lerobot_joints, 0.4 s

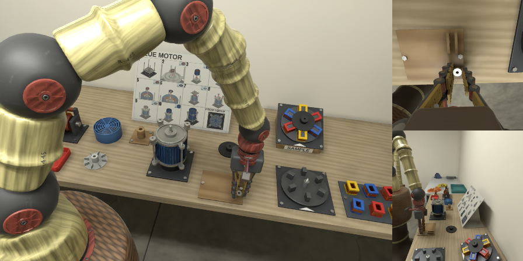R joints 27 24 40 88 1 28 -50, 521 -248 839, 1 0 -100, 39 -92 0, 19. Torso joints 264. Base. Camera -72 -399 1614, 66 36 -66, 51 -86 4
{"j1.pos": 27.1, "j2.pos": 23.9, "j3.pos": 39.6, "j4.pos": 88.0, "j5.pos": 0.6, "j6.pos": 28.0, "j7.pos": -50.3, "grip.pos": 14, "t1.pos": 263.7, "forward.pos": 0.0, "left.pos": 0.0, "turn_left.pos": 0.0}

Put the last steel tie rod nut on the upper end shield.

{"j1.pos": 27.1, "j2.pos": 17.1, "j3.pos": 36.6, "j4.pos": 91.0, "j5.pos": 0.7, "j6.pos": 34.9, "j7.pos": -66.4, "grip.pos": 11, "t1.pos": 263.8, "forward.pos": 0.0, "left.pos": -0.1, "turn_left.pos": 0.0}
